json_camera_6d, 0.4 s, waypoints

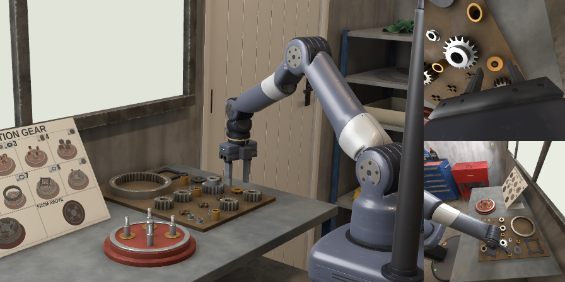R 78 120 2035, -2 97 25, 82 -13 55, 54. Base. Camera 673, 2 -97 -25
{"arm": {"position": [0.078, 0.120, 2.035], "rotation": [-0.569, -0.218, 0.793, 0.822, -0.126, 0.555], "gripper": 0.054}, "base": [0.000, 0.000, 0.000]}

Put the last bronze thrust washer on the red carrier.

{"arm": {"position": [0.077, 0.139, 2.040], "rotation": [-0.569, -0.218, 0.793, 0.822, -0.126, 0.555], "gripper": 0.054}, "base": [0.000, 0.000, 0.000]}
